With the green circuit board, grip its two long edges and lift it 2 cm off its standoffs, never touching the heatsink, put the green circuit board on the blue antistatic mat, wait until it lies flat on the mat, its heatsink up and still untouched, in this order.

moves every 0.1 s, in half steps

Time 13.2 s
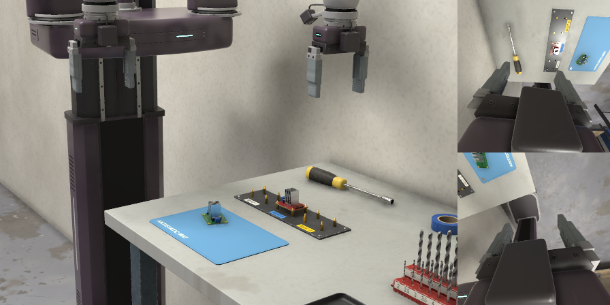C517 R440572601500600500411500454094e425451626 L554575606500600500411500454094e527467646

R498498502500500500470 L498498502
R512506498500502500500
R535516491500504500500
R558530483500506500500
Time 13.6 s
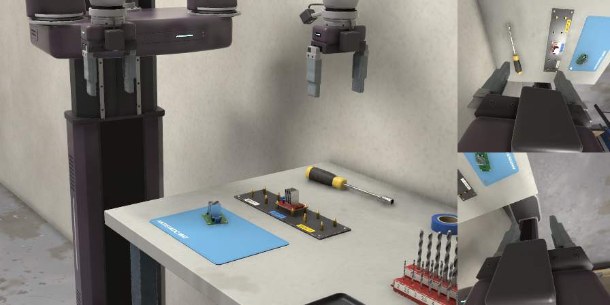C517 R445574599499600501410500456064e428453624 L554575606500600500411500454094e527467646

R578542478500508498500
R589550475500508498500
R591552474500508498500
R590556477500508498500
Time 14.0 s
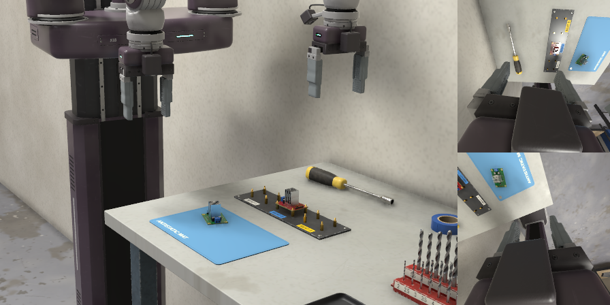C517 R464585593499600501408499462064e442463616 L554575606500600500411500454094e527467646

R586560477498508498500
R584562477497508496500
R582566478499508496500
R576570479499508496500
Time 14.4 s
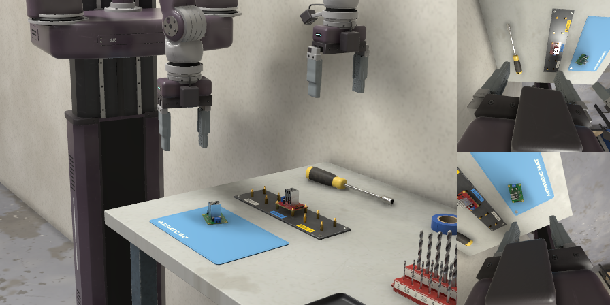C517 R482599588499600501405499467064e456479611 L554575606500600500411500454094e527467646

R568572480497508496500
R554566484498508498500
R543556488500508498500
R531542491499506496500
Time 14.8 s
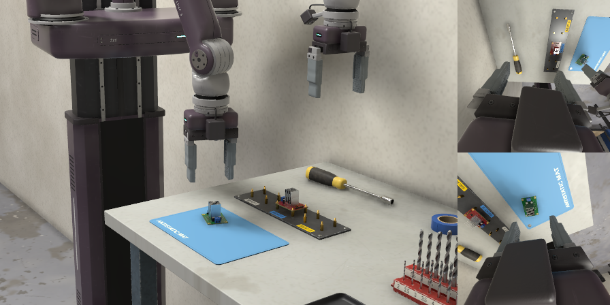C517 R493613584499600501404499473064e464495608 L554575606500600500411500454094e527467646

R519528495497504496500
R510514497
R502504500
hold
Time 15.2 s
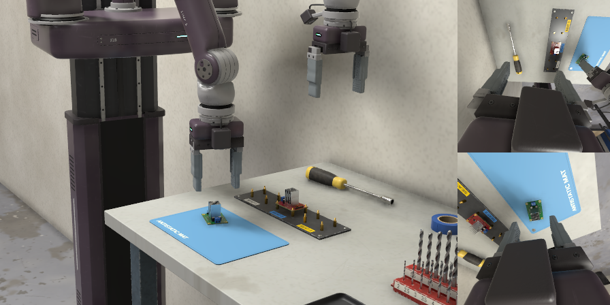C517 R495616584500600500403500474064e466500608 L554575606500600500411500454094e527467646

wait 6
R496498501
R496496501
hold
hold
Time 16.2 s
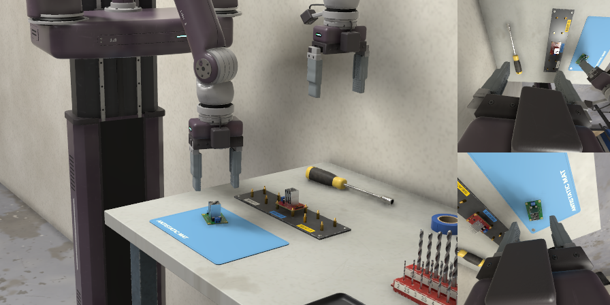C517 R495616584500600500403500474064e466499608 L554575606500600501411500454094e527467646

R496502503500500500497
R494516501
R494534501500500500497
R494554501
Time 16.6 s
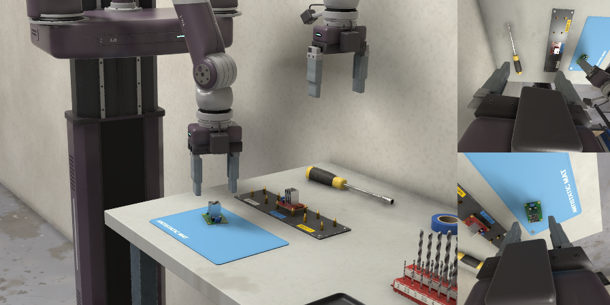C517 R494620584500600500403500474059e466503607 L554575606500600500411500454094e527467646

R496562501502500500497
R496552501
R496534501500500498497
R498518500
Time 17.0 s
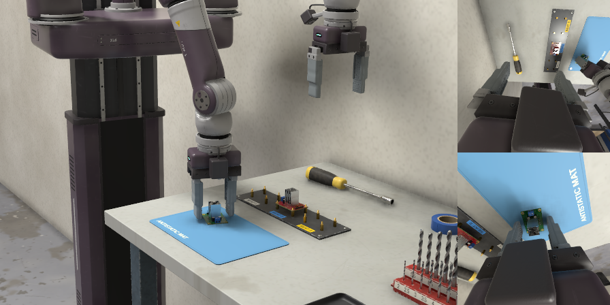C517 R494631584500600501403500474053e467513606 L554575606500600501411500454094e527467646

R498510500498500500497
hold
R498500502500500500497
R498502502500500498496
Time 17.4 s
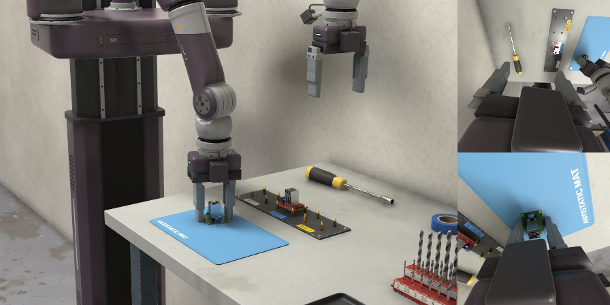C517 R494632584500600500403500474047e468514606 L554575606500600500411500454094e527467646

R496500503500500500497
hold
R498502502500500500497
hold
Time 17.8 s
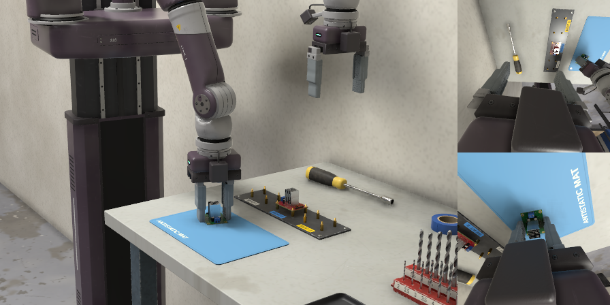C517 R494632584500600500403500474040e468514606 L554575606500600501411500454094e527467646

R498500502500500500497
hold
R498502500500500500497 L498498500
hold
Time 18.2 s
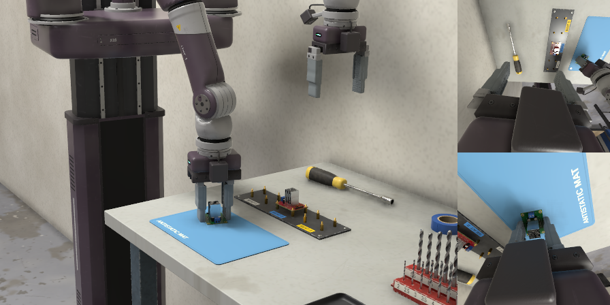C517 R494632584500600500403500474040e468514606 L554575606500600501411500454094e527467646

hold
R496492501
R496480501
R498462500
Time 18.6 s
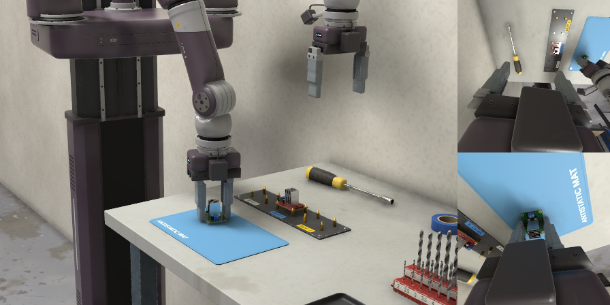C517 R494630584500600500403500474040e467512606 L555575606499600501411500454094e527467646

R500450502
R498452502
R498464502
R498482500
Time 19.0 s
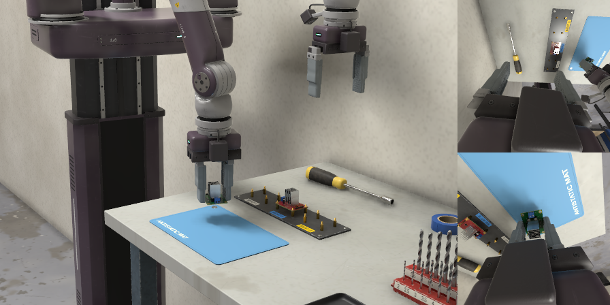C517 R494621584500600500403500474040e466504607 L554575606500600500411500454094e527467646

hold
hold
hold
R500490484
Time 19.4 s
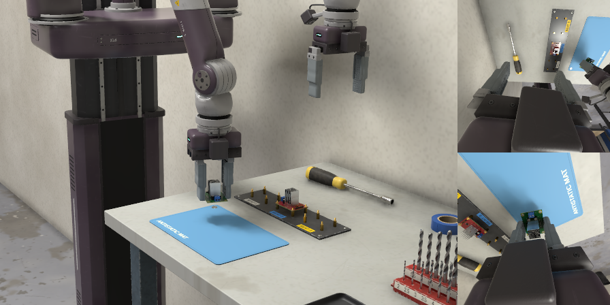C517 R494621584500600500403500474040e466504607 L554575606500600501411500454094e527467646

R505484463
R507496440500500498500
R509518428
R506540447
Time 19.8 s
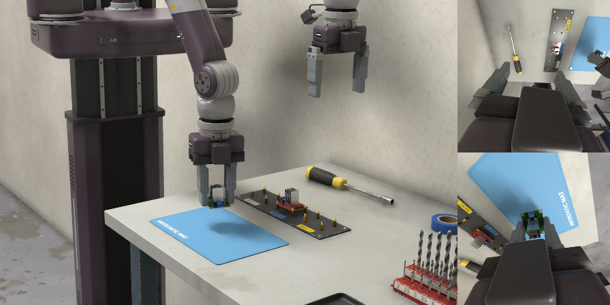C517 R496621572500600501403500474040e464509602 L554575606500600500411500454094e527467646

R502554475
R499546494
R498532500
R500518502
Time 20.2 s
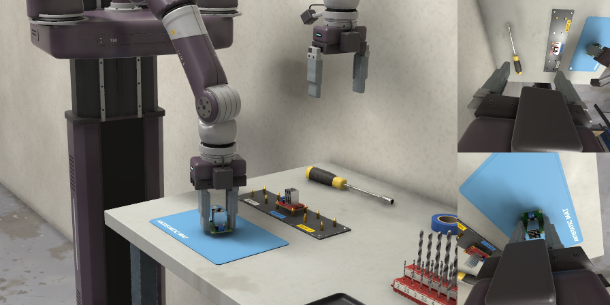C517 R496631569500600500403500474040e464519600 L554575606500600500411500454094e527467646

R498512502
hold
hold
R498498500
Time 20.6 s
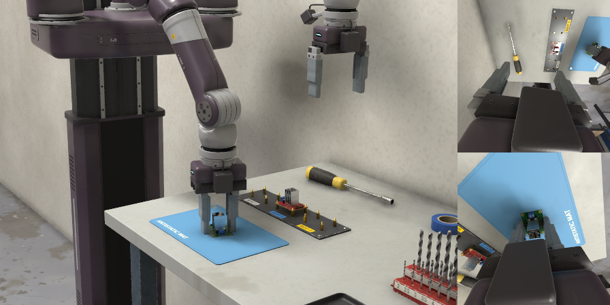C517 R496632569500600500403500474040e464521600 L554575606500600500411500454094e527467646

R498496500500500500505
hold
R498494502
R496482503
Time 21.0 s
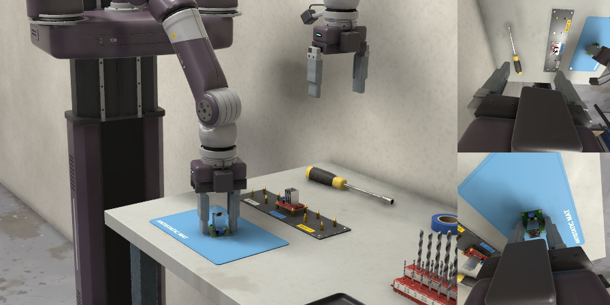C517 R496631569500600500403500474045e464520600 L554575606500600501411500454094e527467646

R496462503500500498540
R498432500500500498540
R498410500500500500520
R496406503
